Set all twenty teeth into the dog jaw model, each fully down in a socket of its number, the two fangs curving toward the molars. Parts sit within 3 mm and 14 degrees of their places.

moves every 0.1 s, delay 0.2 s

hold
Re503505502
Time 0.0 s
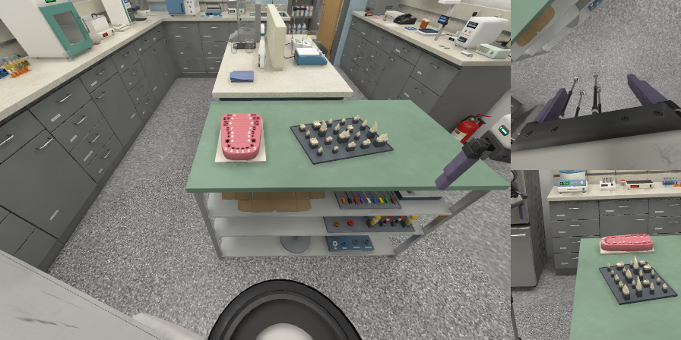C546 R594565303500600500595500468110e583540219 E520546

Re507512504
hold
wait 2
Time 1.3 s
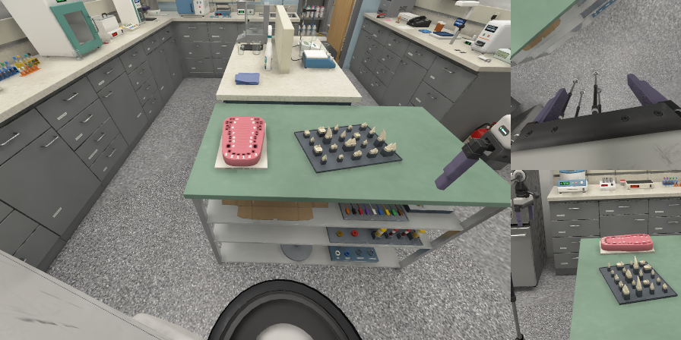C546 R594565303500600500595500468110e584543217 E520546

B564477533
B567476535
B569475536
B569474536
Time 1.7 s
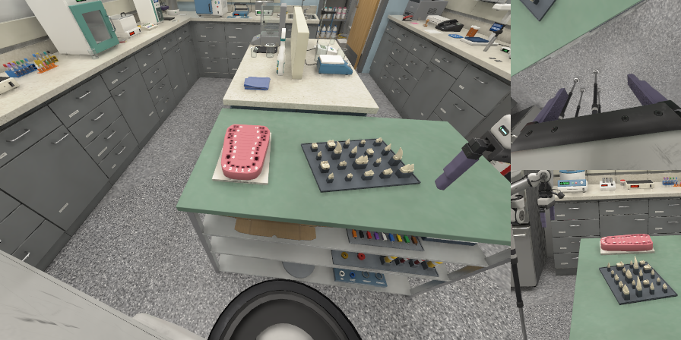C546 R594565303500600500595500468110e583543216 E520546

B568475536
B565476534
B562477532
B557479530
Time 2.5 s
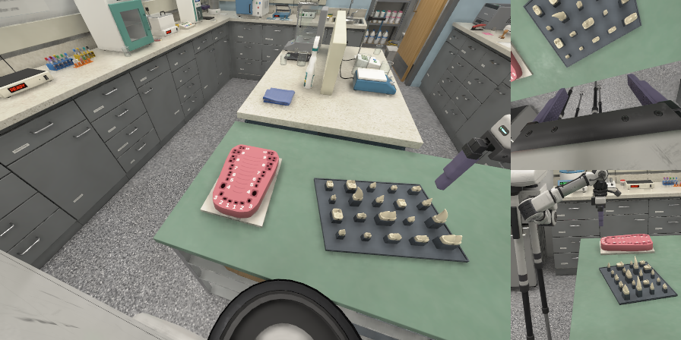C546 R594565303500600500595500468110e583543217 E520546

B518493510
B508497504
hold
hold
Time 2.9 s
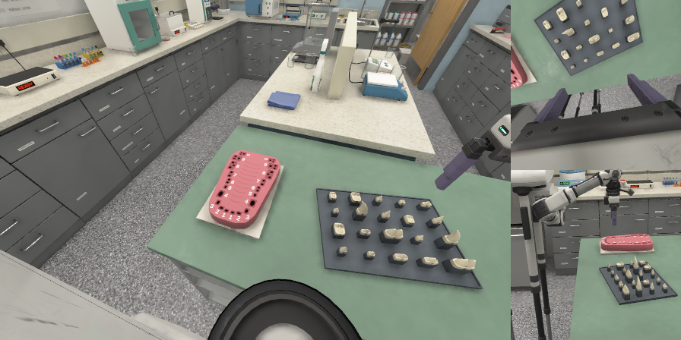C546 R594565303500600500595500468110e584543219 E520546

hold
hold
hold
hold
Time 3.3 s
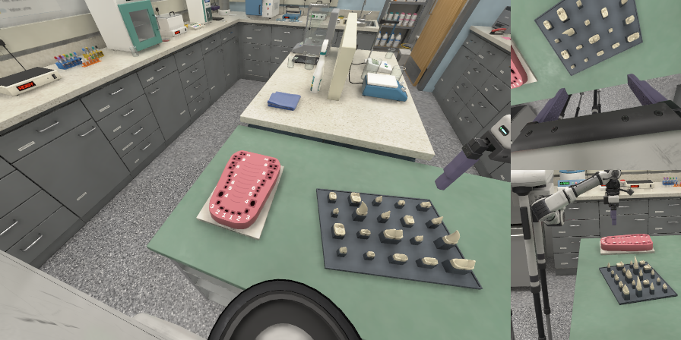C546 R594565303500600500595500468110e585543220 E520546

E499500
E486497
E460492
E431486
E415483
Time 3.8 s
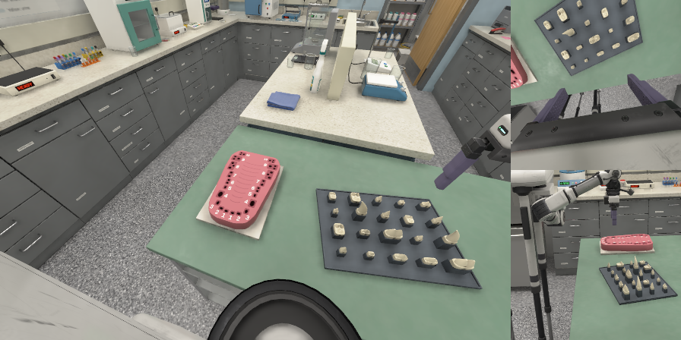C545 R593565305500600500596500471110e585543222 E518546

E421485
E446490
hold
hold
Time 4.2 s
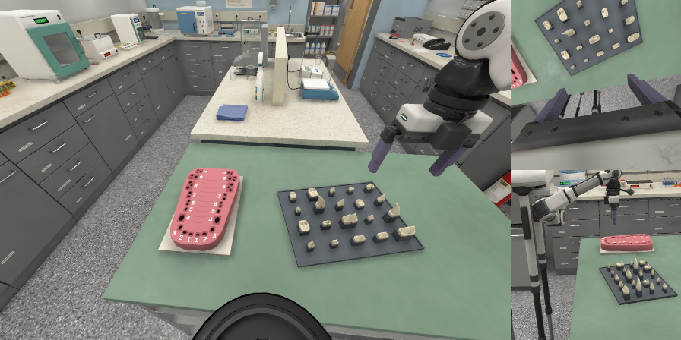C542 R565566330500600500600500502110e584544248 E500543

hold
hold
hold
hold
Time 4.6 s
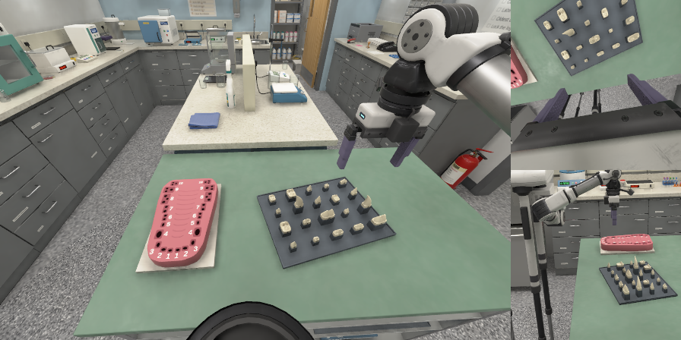C541 R559566333500600500600500508110e583545253 E497542

R493507504500497500500e498495500
R486514508500492500460e497492502
R479521513500482500460e499499510
R475524515500473500460e503512520
R473527517500467500500e505519525
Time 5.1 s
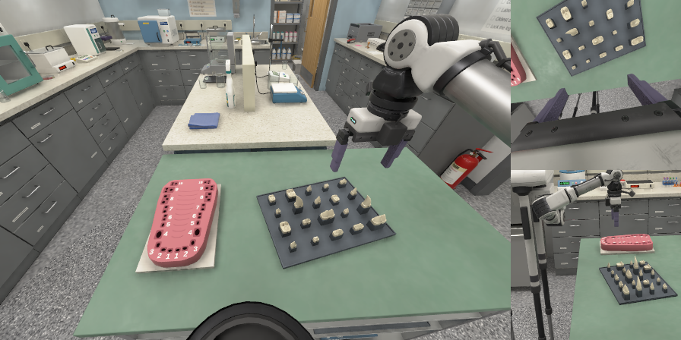C541 R555570335500600500599500515110e582543254 E497542

R472527517500466501500e503517525
R472527516500467501460e499506520
R473526516500467500460e498505520
R474526516501467500460e498511525
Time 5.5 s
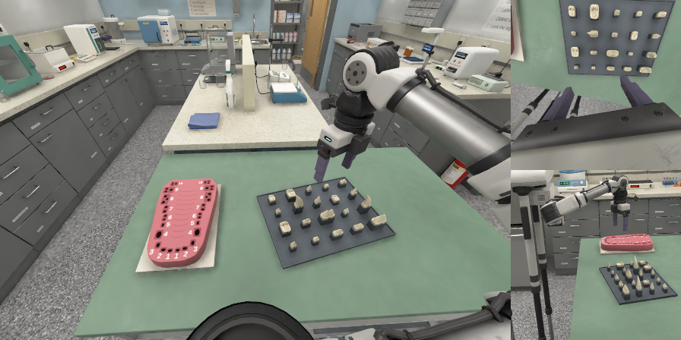C541 R544581342500600500582500558079e583548263 E497542

R473527516501467500460e499519528
R474529515500467500466e499521527
R475529515500467500500e497521527
R476530514500467501500e496520525
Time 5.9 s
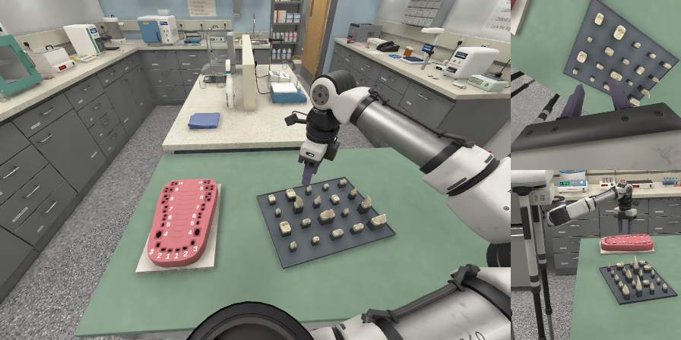C541 R532594349500600500542500591030e582555275 E497542

R477532513500467501500
R480534512501467500500
R482535510501468500500
R487534507500476500500e498519511
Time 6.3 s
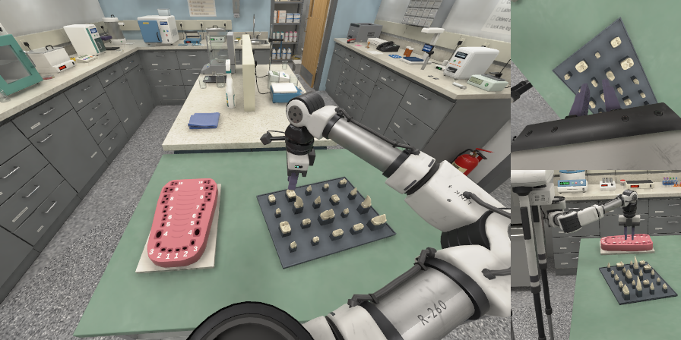C541 R523605354500600499502501600025e580561283 E497542

R492531504500485500500
R497523502
R499515501
R500508500
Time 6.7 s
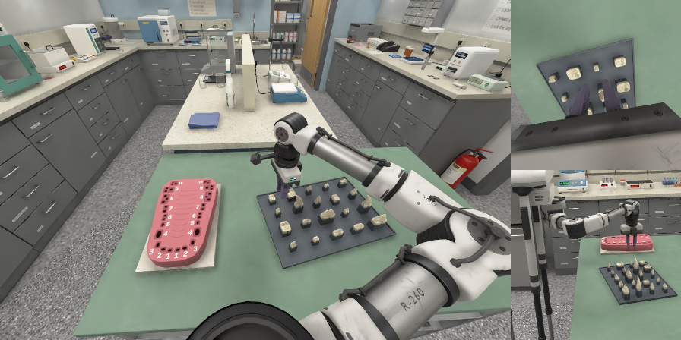C541 R519619356500600500471500596025e579571289 E497542

hold
hold
hold
hold
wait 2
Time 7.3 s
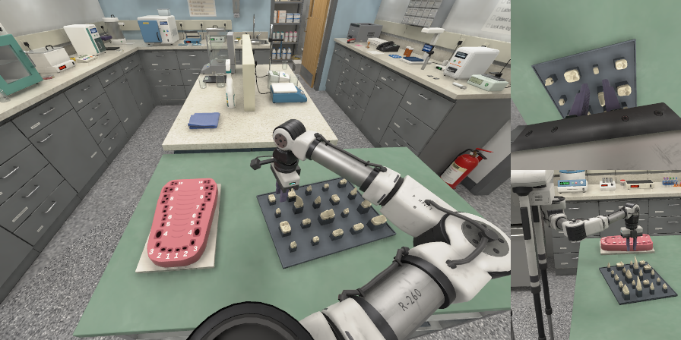C541 R519621356500600500472500596025e579572289 E497542

R500509500500499500500
R500520500
R499530500
R499533500501500500500e501514499
R499534500
R500530500
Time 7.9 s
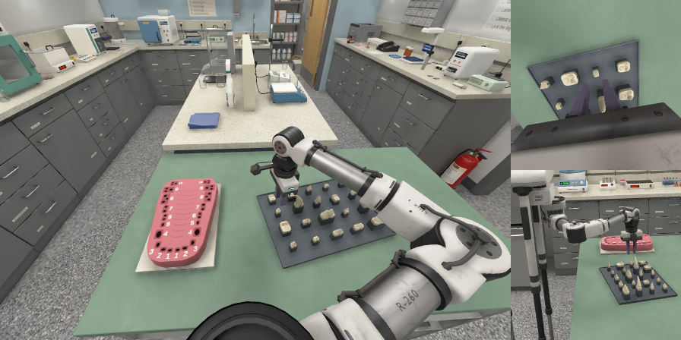C541 R519628357500600500471500596025e579576289 E497542

R500523500
R500514500
R500507500
hold
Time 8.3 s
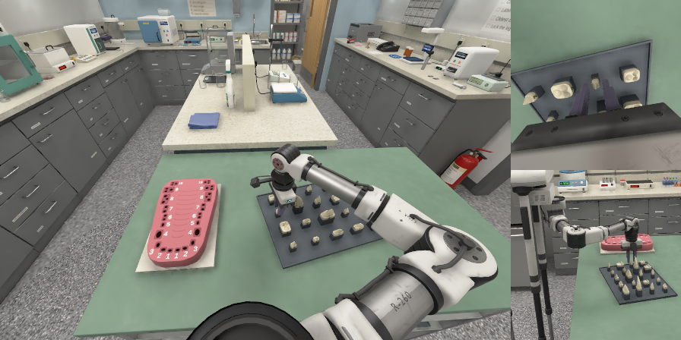C541 R518640357500600500471500596025e579582289 E497542

hold
R500500500500500500475
hold
hold
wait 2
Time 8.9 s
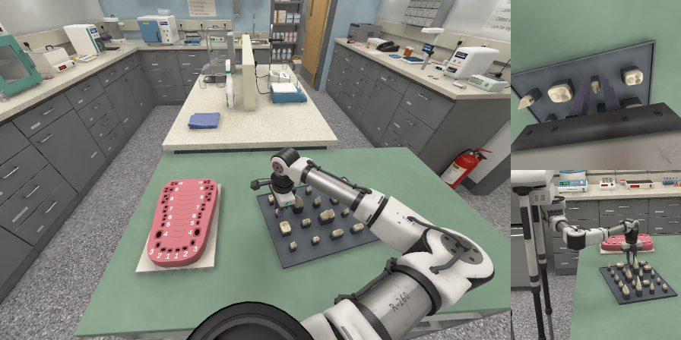C541 R518642357500600501471499596025e579583288 E497542

hold
hold
hold
R500490500
R500479500
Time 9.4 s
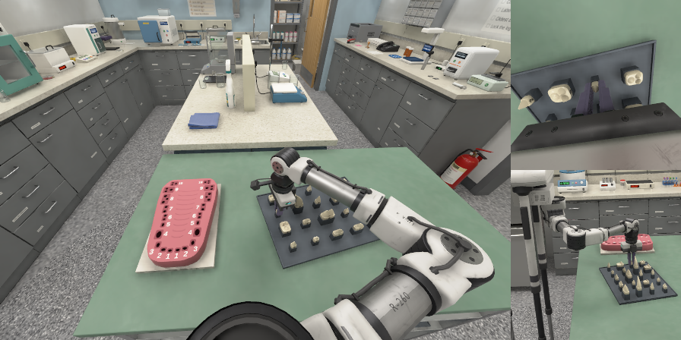C541 R518642357500600501471499596012e579583288 E497542

R499464500e500479502
R496455498
R485452493500502500500
R471458486499503500500e493476511
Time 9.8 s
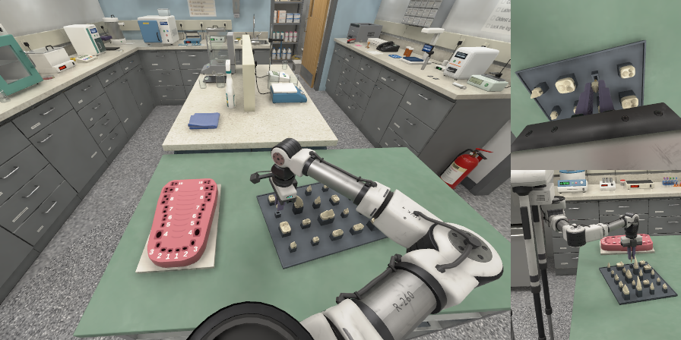C541 R518632357500600501471499596012e579580289 E497542

R457469480499504500500e488477518
R447480476499504500500e485482523
R442489473500504500500e481488528
R440495472500504500500e477490532
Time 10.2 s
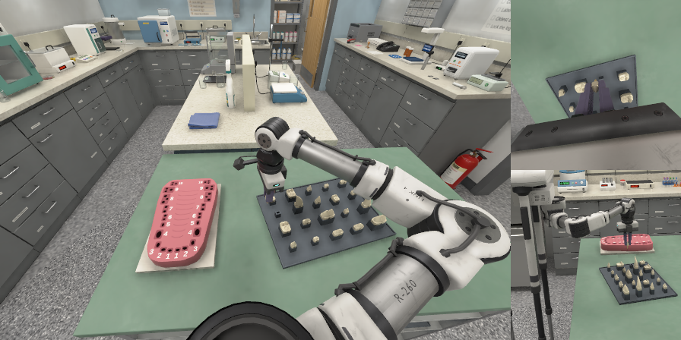C541 R505616350501600501475500597012e577569293 E497542

R440498472499504501500e473490534
R440500472499504501500e468489536
R440500472500504501500e463489537
R440501472500504501500e458489537
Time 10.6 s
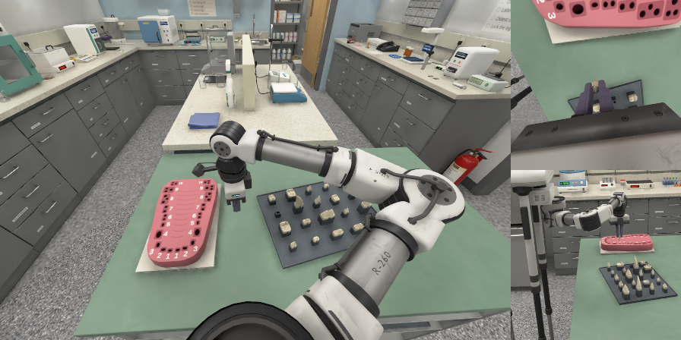C541 R481614338501600500481500598012e568564305 E497542

R440502472499505501500e451490537
R441503473499505500500e448490535
R445505474500504500500e447492531
R451509477500503501500e450494524
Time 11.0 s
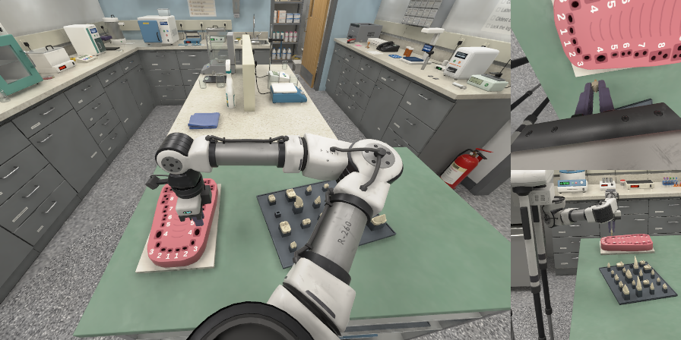C541 R453615325500600500488500599012e544558324 E497542

R464514483e462501517
R477517490
R490516495
R497512499
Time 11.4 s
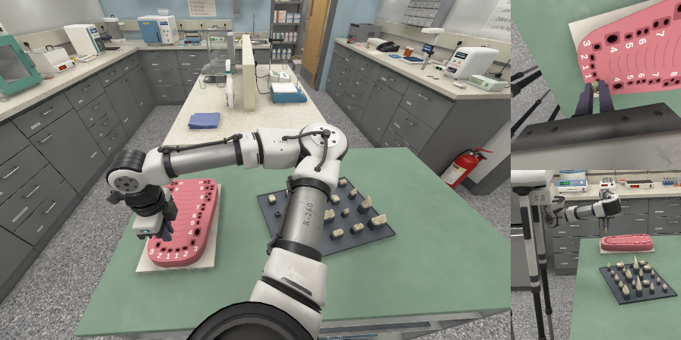C541 R439619318500600500491500600012e530556330 E497542

R500507500
hold
hold
hold
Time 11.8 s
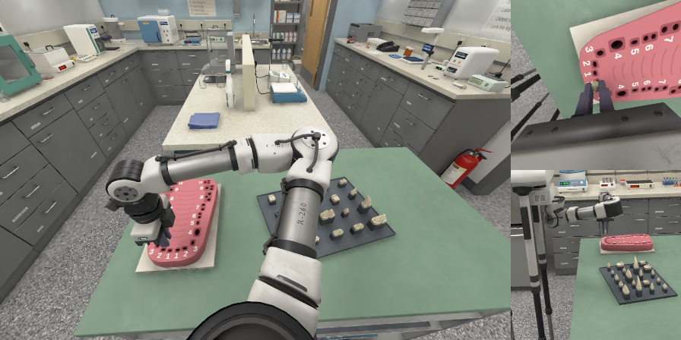C541 R437623317499600500491500600012e527559332 E497542

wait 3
R498510499500501499500
R496520499501502499500
R496524499
R499521500
R500517500e499507502
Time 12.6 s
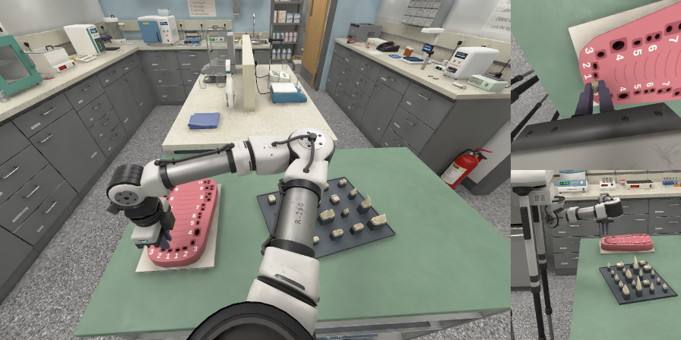C541 R436627317500600501492499600012e525561333 E497542

R500514500e498504501
R500509499e499502501
Re499501500
hold
